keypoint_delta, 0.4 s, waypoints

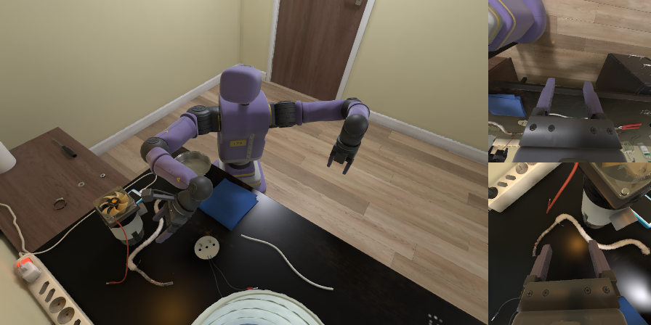R -214 643 364, -67 70 -24, -34 -1 94, 59. L 336 625 595, 0 100 0, 81 0 -59, 45. Camera 758, 2 72 70, 100 -3 0

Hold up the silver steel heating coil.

R493513478500501502502501502 L500501500
